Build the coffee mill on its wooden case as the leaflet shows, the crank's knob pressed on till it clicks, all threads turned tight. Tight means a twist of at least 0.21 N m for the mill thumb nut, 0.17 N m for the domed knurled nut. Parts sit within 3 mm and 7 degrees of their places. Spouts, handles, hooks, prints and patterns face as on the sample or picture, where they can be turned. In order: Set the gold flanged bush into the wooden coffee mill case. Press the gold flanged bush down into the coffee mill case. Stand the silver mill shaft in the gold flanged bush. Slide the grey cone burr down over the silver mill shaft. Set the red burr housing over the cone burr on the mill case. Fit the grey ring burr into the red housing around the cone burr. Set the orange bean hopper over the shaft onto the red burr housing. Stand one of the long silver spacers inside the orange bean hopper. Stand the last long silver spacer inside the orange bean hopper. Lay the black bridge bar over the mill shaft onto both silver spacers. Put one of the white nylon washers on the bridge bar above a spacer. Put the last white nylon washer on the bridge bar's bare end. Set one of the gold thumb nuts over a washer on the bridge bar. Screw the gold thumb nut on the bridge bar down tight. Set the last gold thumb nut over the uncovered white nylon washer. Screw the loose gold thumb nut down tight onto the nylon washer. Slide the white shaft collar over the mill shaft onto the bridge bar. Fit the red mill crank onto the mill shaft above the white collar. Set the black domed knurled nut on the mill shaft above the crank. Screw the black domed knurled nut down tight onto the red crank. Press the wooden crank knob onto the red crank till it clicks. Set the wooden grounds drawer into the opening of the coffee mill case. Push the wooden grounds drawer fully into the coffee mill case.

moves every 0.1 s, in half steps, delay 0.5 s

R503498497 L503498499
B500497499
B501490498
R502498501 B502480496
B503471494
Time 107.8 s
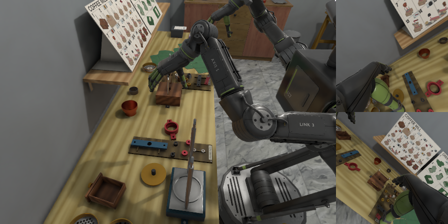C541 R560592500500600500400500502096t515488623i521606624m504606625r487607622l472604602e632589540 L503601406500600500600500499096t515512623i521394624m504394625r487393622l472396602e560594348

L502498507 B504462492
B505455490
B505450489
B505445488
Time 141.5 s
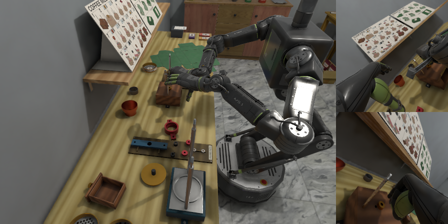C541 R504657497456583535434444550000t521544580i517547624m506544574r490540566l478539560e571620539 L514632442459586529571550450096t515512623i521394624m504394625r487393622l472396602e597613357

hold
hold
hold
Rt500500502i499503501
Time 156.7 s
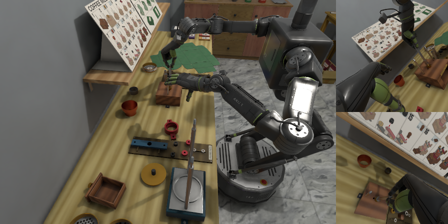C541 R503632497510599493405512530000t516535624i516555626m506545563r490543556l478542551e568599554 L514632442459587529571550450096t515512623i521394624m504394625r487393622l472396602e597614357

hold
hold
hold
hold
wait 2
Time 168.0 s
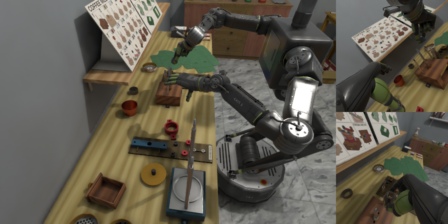C541 R509627506458591502504500600018t515523624i515568625m507545562r490542556l478542551e567584544 L514632442459587529571550450096t515512623i521394624m504394625r487393622l472396602e597614357

hold
hold
R505500504500498500500
R504504508500494500500
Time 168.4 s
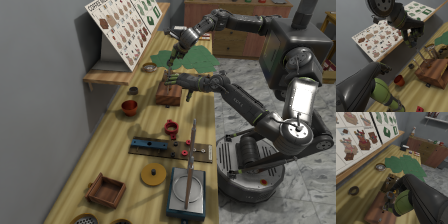C541 R504627496458591504509500600018t515523624i515568625m507545562r490542556l478542551e567584531 L514632441459587529571550450096t515512623i521394624m504394625r487393622l472396602e597614357

R504502508
hold
hold
hold
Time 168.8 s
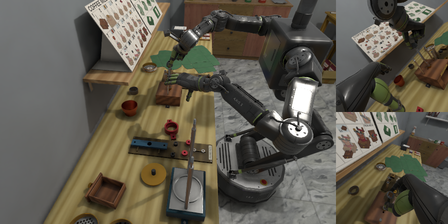C541 R504628497458591503509500600018t516523624i515568625m507545562r490542556l478542551e567585531 L514632442459587529571550450096t515512623i521394624m504394625r487393622l472396602e597614357

Rt500518495
hold
R502498505
hold
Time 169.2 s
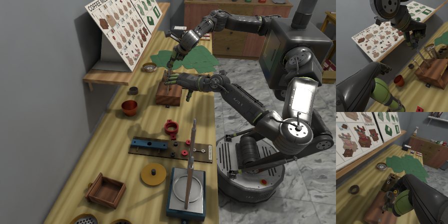C541 R504629497458591502506500600018t516523624i515568625m507545562r490542556l478542551e566585533 L514632442459587529571550450096t515512623i521394624m504394625r487393622l472396602e597614357

hold
hold
hold
R501498503502502501500
R499498502502504501500
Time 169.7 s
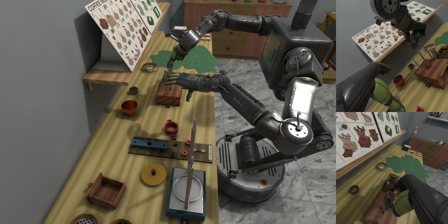C541 R504629498458591502506500600018t515523624i515568625m507545562r490542556l478542551e566585534 L514632442459587529571550450096t515512623i521394624m504394625r487393622l472396602e597614357

R499502502
R502504501
R504506501
R504506501
R503506503
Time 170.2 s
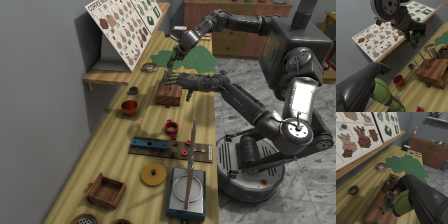C541 R504629498458591504507499600018t515523624i515568625m507545562r490542556l478542551e566585533 L514632442459587529571550450096t515512623i521394624m504394625r487393622l472396602e597614357

R502506501
R502508501
R504508501
R504506501
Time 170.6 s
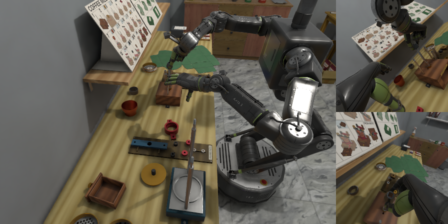C541 R504630498458591504508499600018t515523624i515568625m507545562r490542556l478542551e566586532 L514632442459587529571550450096t515512623i521394624m504394625r487393622l472396602e597614357

R503506503
R501506503t503518495i502483495
R502504501
hold
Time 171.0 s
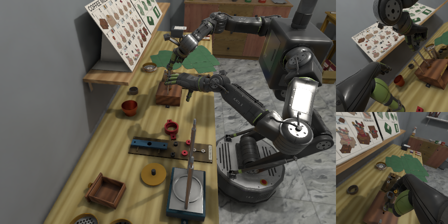C541 R504632498458591504508499600018t515523624i515568625m507545562r490542556l478542551e566587532 L514632442459587529571550450096t515512623i521394624m504394625r487393622l472396602e597614357

R504498501
hold
Rt500518496
R501508503
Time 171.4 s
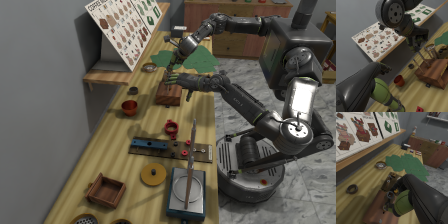C541 R504634498458591504508499600018t516523624i515568625m507545562r490542556l478542551e566588533 L514632442459587529571550450096t515512623i521394624m504394625r487393622l472396602e597614357

R501526503
R504540501e500516496
R504548501e500524496
R504552501e500544496 Le500498500
R503554503e501548496
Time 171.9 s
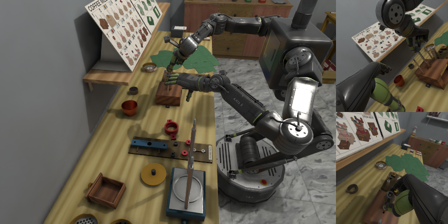C541 R504635498458591504508499600018t516523624i515568625m507545562r490542556l478542551e566589532 L514632442459587529571550450096t515512623i521394624m504394625r487393622l472396602e597614357

R503548503
R504538501499502502500
R504526501
Re501516496
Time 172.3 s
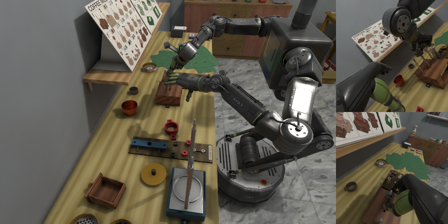C541 R504643498458591504508499600018t515523624i515568625m507545562r490542556l478542551e566593532 L514632442459587529571550450096t515512623i521394624m504394625r487393622l472396602e597614357

hold
hold
hold
R502500501
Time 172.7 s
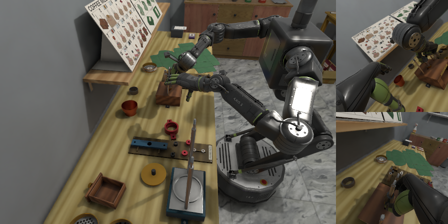C541 R504654498457590504508500600018t515523624i515568625m507545562r490542556l478542551e566601532 L514632442459587529571550450096t515512623i521394624m504394625r487393622l472396602e597614357

R502504501
R502506501498500499500
R503504503
R503504503
R503506503
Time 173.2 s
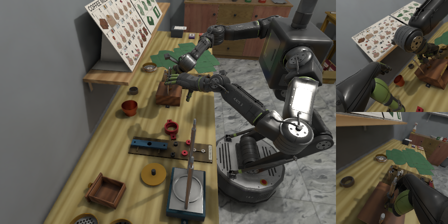C541 R504656498457590504509500600018t515523624i515568625m507545562r490542556l478542551e567603532 L514632442459587529571550450096t515512623i521394624m504394625r487393622l472396602e597614357

R502504501
hold
hold
hold
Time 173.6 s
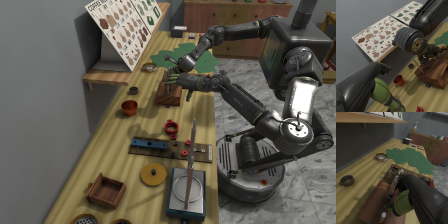C541 R504657498458591503509501600018t515523624i515568625m507545562r490542556l478542551e567604532 L514632442459587529571550450096t515512623i521394624m504394625r487393622l472396602e597614357

R503508503
R503516503
R503516503e503522497
R504512501t500514497i502487497e502520494
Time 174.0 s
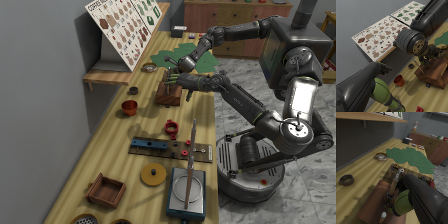C541 R504659498458591503509501600018t515523624i515568625m507545562r490542556l478542551e567605531 L514632442459587529571550450096t515512623i521394624m504394625r487393622l472396602e597614357

Rt500505499i501496499e500510494
Rt500499500i500501500
Rt500497500i500503500
Rt500495500i500505500
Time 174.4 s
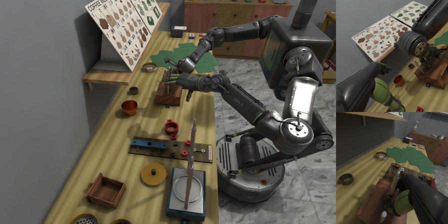C541 R504661498458591503508501600018t515523624i515568625m507545562r490542556l478542551e567606531 L514632442459587529571550450096t515512623i521394624m504394625r487393622l472396602e597614357

Rt500495500i500506500m500499505r500500503l500499502
Rt500498500i500504500m500498507r500499504l501497503
Ri500501500m500499508r500500505l500499504
Rt500501500m500500506r500500504l500499503
